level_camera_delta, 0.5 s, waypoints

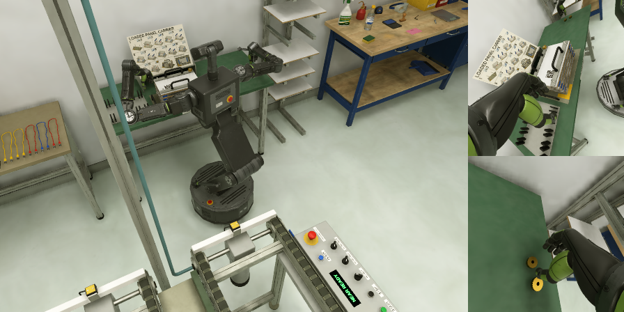R 115 1525 2458, 1 100 0, 8 0 100, 47, tips 15 16 124, 21 77 125, 4 77 125, -13 77 122, -27 80 109. L -560 1278 1824, 0 100 0, -39 0 -92, 50, tips 15 -15 124, 21 -79 125, 4 -79 125, -13 -80 121, -28 -81 110. Base. Camera 2442, -1 73 68, 100 1 0

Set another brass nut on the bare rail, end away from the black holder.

R496535495500501500501t500499500i500500500m500501500r500500500l500500500 L499500500501499499499t500500500m500501500r500500500l500500500 B500500500
